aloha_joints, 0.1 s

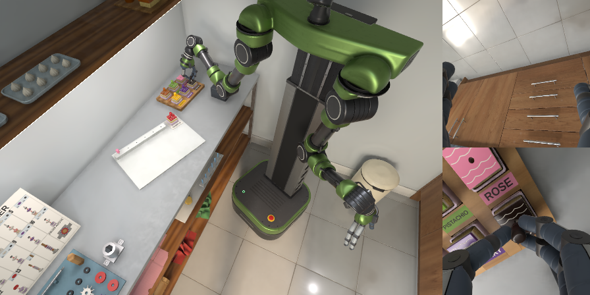R joints 96 24 92 38 -107 107, 77 -746 93, -7 -2 -100, -98 18 7, 6, tips 0 -13 146, 12 11 147, -12 11 147. L joints 61 -18 138 -39 -108 -76, 174 520 95, 21 37 -90, -97 16 -16, 126, tips 0 75 145, 12 -74 147, -12 -74 147. Torso joints 594. Base. Camera 773 397 1119, -37 -46 -81, -75 66 -3
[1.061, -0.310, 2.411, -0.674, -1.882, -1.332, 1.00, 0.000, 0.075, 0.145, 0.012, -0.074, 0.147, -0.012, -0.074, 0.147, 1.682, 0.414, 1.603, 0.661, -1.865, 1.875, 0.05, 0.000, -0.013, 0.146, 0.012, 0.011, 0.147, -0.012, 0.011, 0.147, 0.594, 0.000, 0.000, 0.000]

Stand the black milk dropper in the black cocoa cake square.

[1.061, -0.310, 2.411, -0.674, -1.882, -1.332, 1.00, 0.000, 0.075, 0.145, 0.012, -0.074, 0.147, -0.012, -0.074, 0.147, 1.682, 0.407, 1.595, 0.658, -1.852, 1.866, 0.00, 0.000, -0.009, 0.144, 0.012, 0.008, 0.146, -0.012, 0.006, 0.145, 0.594, 0.000, 0.000, 0.000]
